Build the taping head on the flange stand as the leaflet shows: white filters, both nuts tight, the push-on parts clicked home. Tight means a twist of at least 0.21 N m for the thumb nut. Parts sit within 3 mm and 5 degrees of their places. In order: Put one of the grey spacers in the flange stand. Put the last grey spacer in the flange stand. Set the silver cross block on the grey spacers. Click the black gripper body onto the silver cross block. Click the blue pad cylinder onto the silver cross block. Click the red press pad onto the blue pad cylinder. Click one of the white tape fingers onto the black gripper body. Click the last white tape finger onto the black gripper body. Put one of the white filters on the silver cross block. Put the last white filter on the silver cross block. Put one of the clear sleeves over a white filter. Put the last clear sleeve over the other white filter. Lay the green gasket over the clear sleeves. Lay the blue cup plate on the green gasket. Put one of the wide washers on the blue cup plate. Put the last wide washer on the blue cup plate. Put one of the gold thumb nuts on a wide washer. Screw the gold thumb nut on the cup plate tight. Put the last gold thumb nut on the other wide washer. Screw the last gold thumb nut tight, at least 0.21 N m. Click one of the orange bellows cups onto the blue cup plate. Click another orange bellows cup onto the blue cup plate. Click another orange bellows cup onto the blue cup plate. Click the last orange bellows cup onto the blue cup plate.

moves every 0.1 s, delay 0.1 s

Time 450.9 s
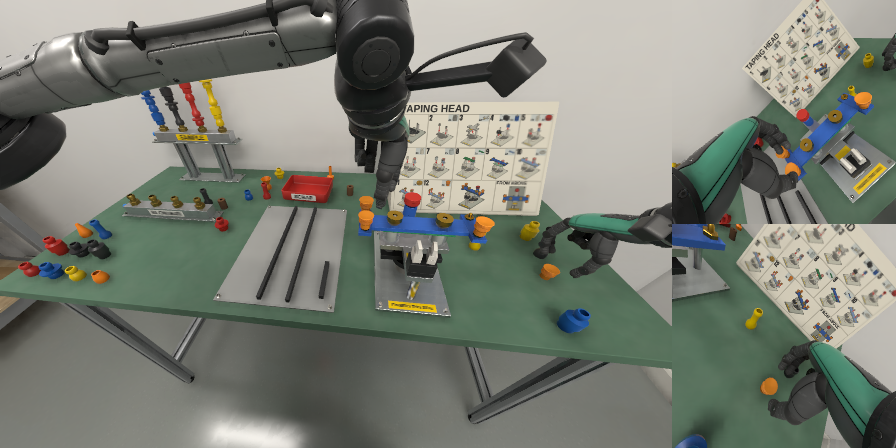C541 R619590326500600500485500599046t515516624i524577625m507578625r490541566l479539560e634536218 L515546326500600501469501405034t515478624i523429626m506428626r490460566l479461560e422512293 E507531

L443498503499499501500
L443499503499498501500
L445501503e457511470
L453503502
L466506501500499500500
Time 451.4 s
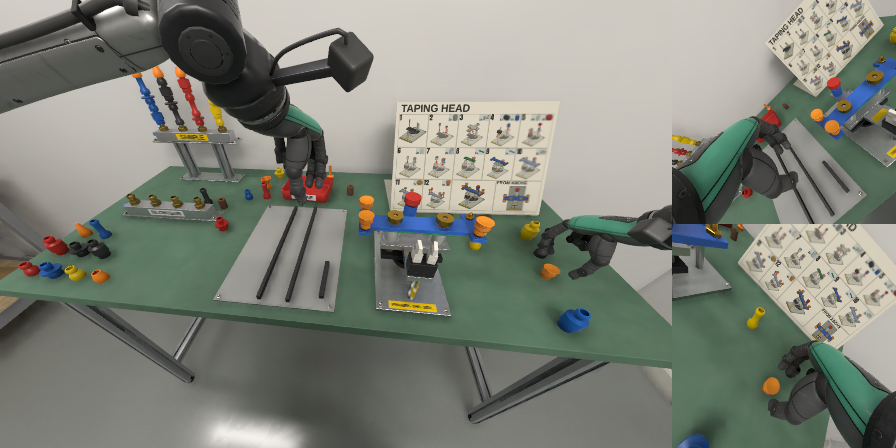C541 R619591326500600500485500599046t515516624i524577625m507578625r490541566l479539560e634536219 L489546327500600501470500404034t515478624i523429626m506428626r490460566l479461560e399519279 E507531

R500500500 L480507500
L492504501
hold
hold
L500499499
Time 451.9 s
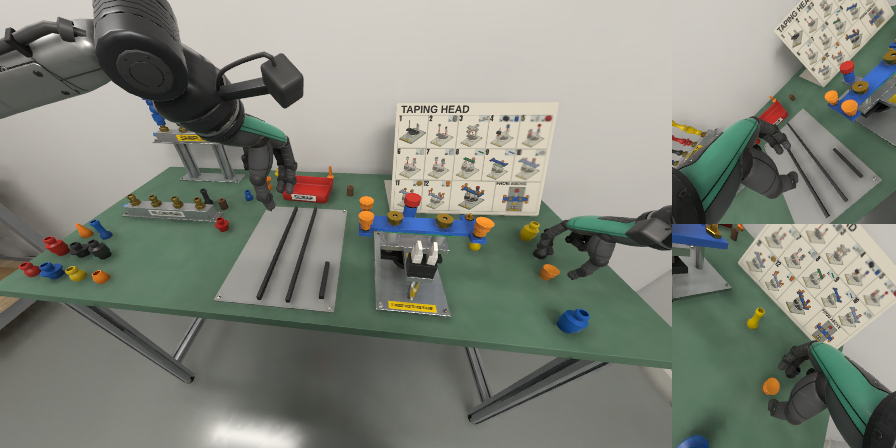C541 R619591326500600500485500599046t515516624i524577625m507578625r490541566l479539560e634536219 L481549328500600500471500404034t515478624i523429626m506428626r490460566l479461560e395521276 E507531

R499503499
R499510499
R499515499
R499515500
R500511500
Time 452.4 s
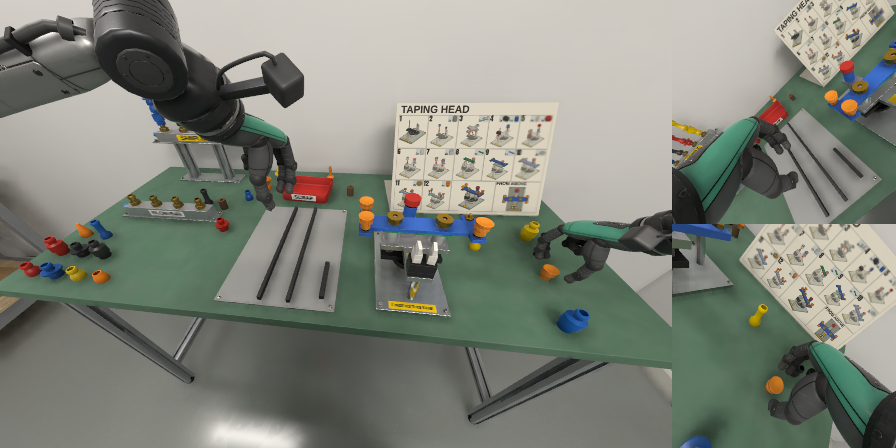C541 R618596326500600500485500599046t515516624i524577625m507578625r490541566l479539560e634536219 L481549328500600500471500404034t515478624i523429626m506428626r490460566l479461560e395521276 E507531

R500505499
R500501499
hold
hold
R500501501t500506500i500495500m500495500
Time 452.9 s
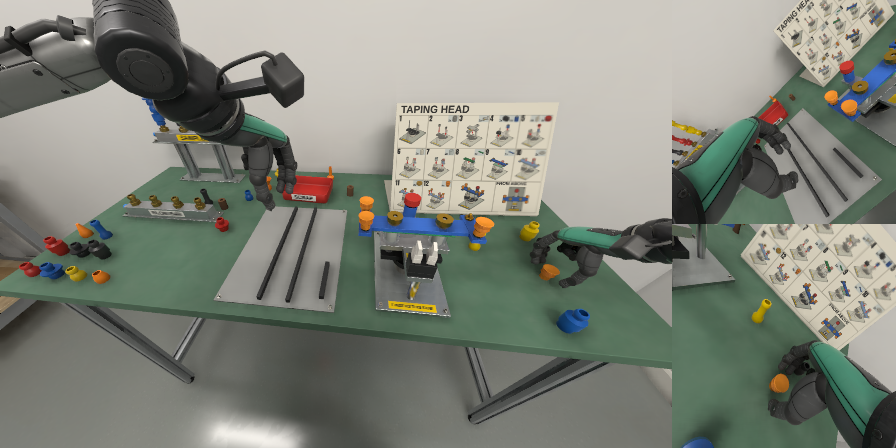C541 R618597326500600500485500599046t515516624i524577625m507578625r490541566l479539560e634536219 L481549328500600500471500404034t515478624i523429626m506428626r490460566l479461560e395521276 E507531

R500502501t500511500i500490500m500489500
Rt500512500i500489500m500488500
Rt500511500i500489500m500489500
Rt500503500i500499500m500499500r500500499l500500499
Rt500499500i500501500m500499500r500499500
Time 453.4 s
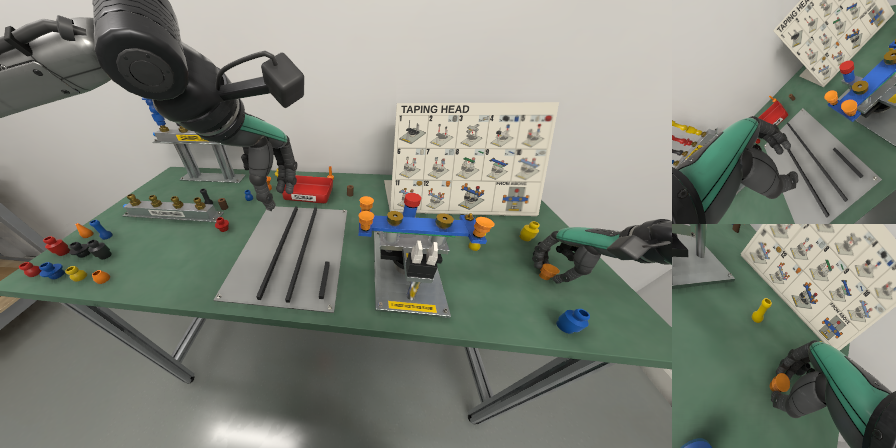C541 R618598326500600500485500599022t515529625i524566625m507565625r490541566l479539560e634536220 L481549328500600500471500404034t515478624i523429626m506428626r490460566l479461560e395521276 E507531

Rt500501500i500499500m500499500
Rt500506498i499495499m499495499r500500499
Rt501511497i499493499m499494498r500500497l501500497
Rt501511497
Rm500495498r500500497
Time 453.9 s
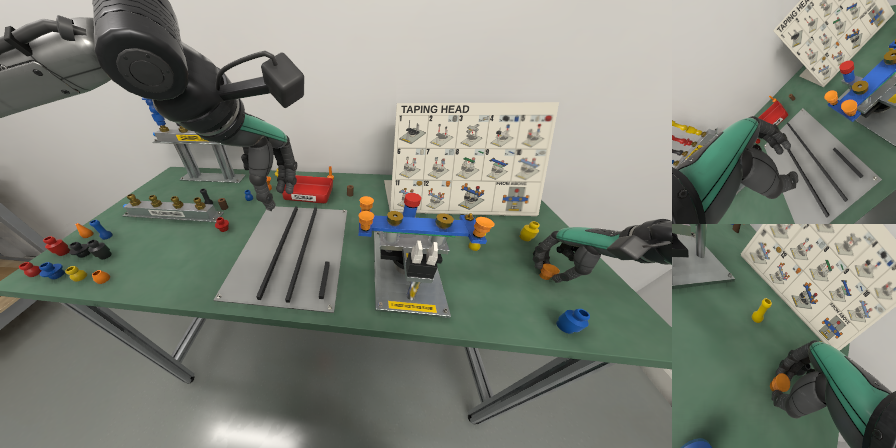C541 R618598326500600500485500599018t515531624i524564625m506563625r490540563l479539557e634536220 L481549328500600500471500404034t515478624i523429626m506428626r490460566l479461560e395521276 E507531

Ri499494498r500500497l501500497
Rr500500497
Rt500510498r500500497
R500497500r500500497l500500498
R499487500
